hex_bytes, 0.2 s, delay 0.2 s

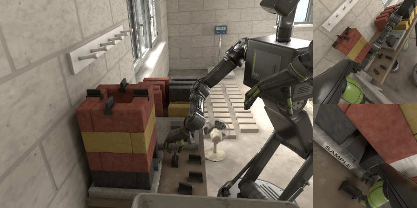R 41 731 946, 2 98 21, -98 -1 18, 31, tips 15 24 125, 24 69 126, 6 69 125, -10 40 66, -22 39 59. L 328 356 647, -1 100 1, 81 1 -58, 96, tips 15 12 123, 21 -106 124, 4 -106 125, -13 -107 122, -28 -104 102. Base. Camera 813, -3 44 90, 100 7 0

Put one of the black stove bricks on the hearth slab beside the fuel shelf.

801804804800800800AE8800800800800800800800800800800800800800800800800800800800800800000800800800800800800800800800800800800800800800800800800
